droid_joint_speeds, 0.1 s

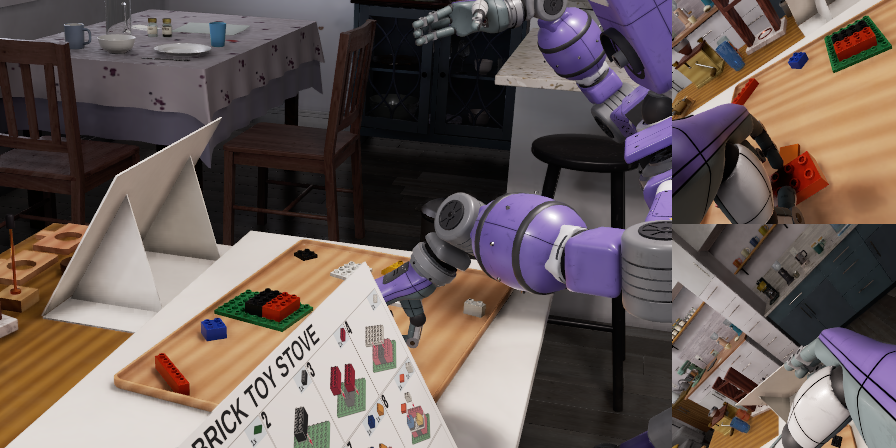R joints 76 71 3 116 -83 62 -91, 496 -248 417, 28 94 -21, 94 -31 -12, 96, tips 15 -12 123, 21 106 124, 4 106 125, -13 107 122. L joints 91 90 -65 130 54 -62 59, 455 342 56, -1 0 -100, -99 -16 1, 12, tips 18 -29 106, 18 -66 108, 7 -45 62, -10 -42 56. Torso joints 324. Base. Camera 190 1570 680, 25 -91 -33, -96 -28 3

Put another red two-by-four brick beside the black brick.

[0.00, 0.00, 0.00, 0.00, 0.00, 0.00, 0.00, 0.00, 0.000, 0.000, 0.000, 0.000, 0.000, 0.000, 0.000, 0.000, 0.000, 0.000, 0.000, 0.000, 0.19, -0.52, 0.22, -0.35, 0.26, -0.35, -0.39, 1.00, 0.000, 0.000, 0.000, 0.000, 0.000, 0.000, 0.000, 0.000, 0.000, 0.000, 0.000, 0.000, 0.000, 0.000, 0.000, 0.00]
